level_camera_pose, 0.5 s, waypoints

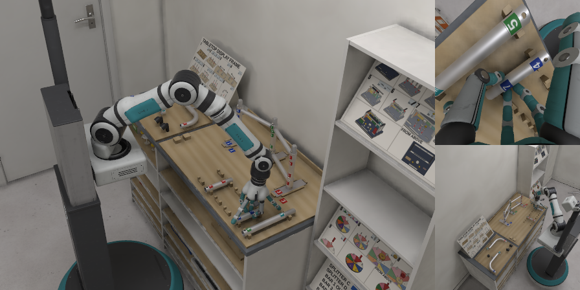R 147 1446 1464, -13 99 -9, -52 0 86, 24, tips 0 -23 148, 113 -37 129, 11 15 148, -11 15 148, -111 -36 131. Base. Camera 1488, 0 60 80, 100 -1 0
R537862616487599491448500586024t500500500i500500500m500500500r500500500l500500500 B500500500

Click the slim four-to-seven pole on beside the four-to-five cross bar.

R537862616487599491448500586002t500536474i490503508m484476479r517474479l509503507
